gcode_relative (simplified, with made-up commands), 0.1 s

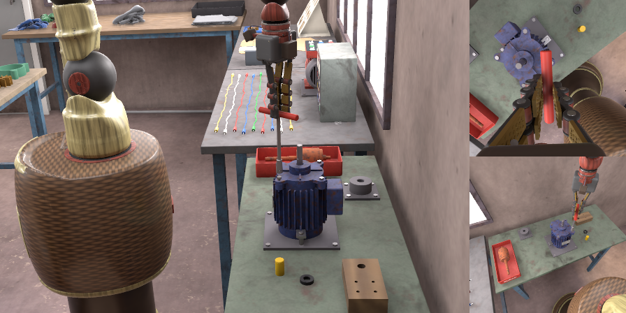R 463 -172 353, 0 1 -100, -79 -62 -1, 13. Base. Camera 153 -1464 796, 14 91 -39, 98 -18 -5

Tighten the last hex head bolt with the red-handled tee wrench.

G91 G1 X-0.8 Y-1.6 Z-0.1 A0.2 B0.0 C10.6 S0.0
